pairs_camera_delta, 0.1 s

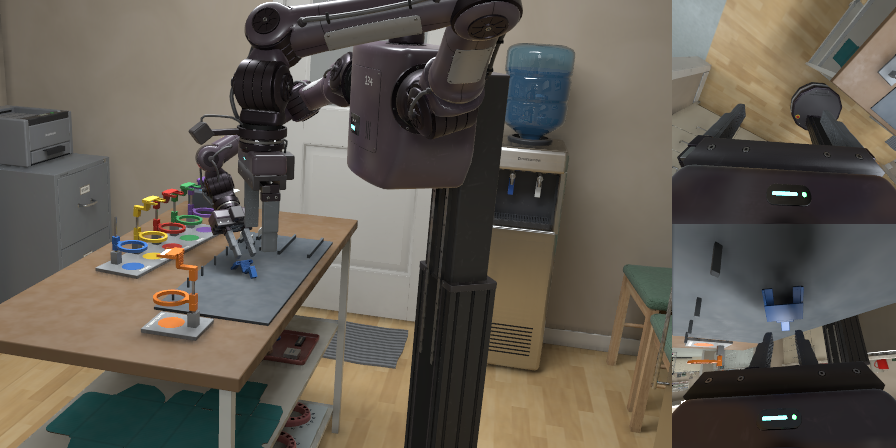R -231 72 1839, 38 84 -39, 83 -12 55, 31. L -110 9 1053, -5 96 28, -31 -28 91, 110. Base. Camera 661, 5 -96 -28

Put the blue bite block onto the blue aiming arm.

R: position x=+1 y=+8 z=+0 rotation rx=+0.2 ry=+0.1 rz=+0.3 | L: position x=+0 y=+0 z=+0 rotation rx=+0.0 ry=+0.0 rz=+0.1 | base forward=+0 left=+0 turn_left=+0.0
